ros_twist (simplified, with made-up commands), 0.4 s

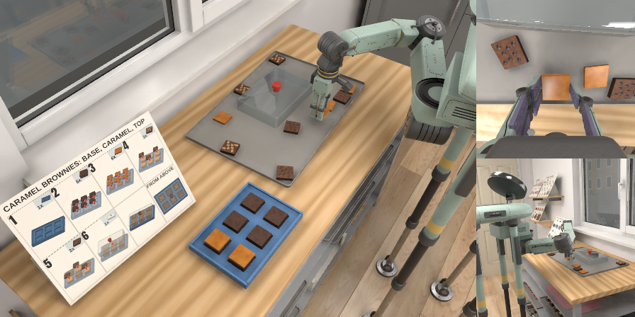R 546 -79 57, 0 -1 -100, -15 -99 0, 49. Base. Camera 340 1008 989, 29 -61 -74, -90 -43 0

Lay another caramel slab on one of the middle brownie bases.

twist: {linear: {x: -0.002, y: 0.137, z: 0.099}, angular: {x: 0.02, y: 0.00, z: -0.02}}
gripper: {position: 0.046}
cmd_vel: {linear: {x: 0.000, y: 0.000}, angular: {z: 0.000}}
